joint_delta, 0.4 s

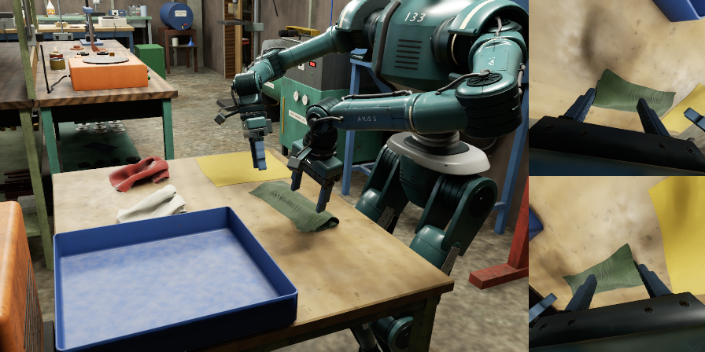R joints 56 44 -71 107 77 -77 70, 415 -122 82, -4 31 -95, -23 -93 -29, 74. L joints 77 45 -98 112 84 -62 81, 394 107 85, -3 -30 -95, 28 -92 29, 74. Torso joints 434. Base. Camera 873 958 518, -37 -85 -37, -92 40 2

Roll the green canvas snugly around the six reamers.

R529471462524468470283500 L521459478520462469314500 B500500500
